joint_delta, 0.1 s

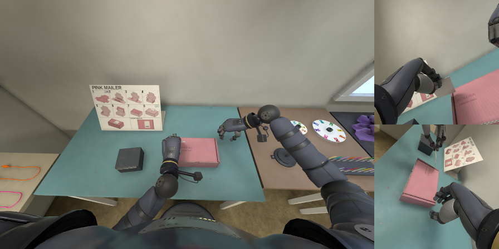R joints 27 44 -30 105 77 -76 -42, 469 -190 965, 0 0 -100, 24 97 0, 30, tips 15 25 124, 21 69 125, 4 69 125, -12 70 122, -27 72 109. L joints -14 12 -44 128 120 54 -121, 423 54 994, 66 -3 -75, -75 -5 -66, 0, tips 15 -39 124, 22 -50 126, 4 -51 124, -13 -46 121, -28 -49 109. Torso joints 804. Base. Head 2 52. Camera 126 3 1509, 62 2 -79, 3 -100 0

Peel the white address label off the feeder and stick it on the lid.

R500499500499500500500501t500500500i500501500m500500500r500499500l500500500 L547507444433432452624500t501490496i499507498m501504498r500500500l500500500 B500500500 E499500
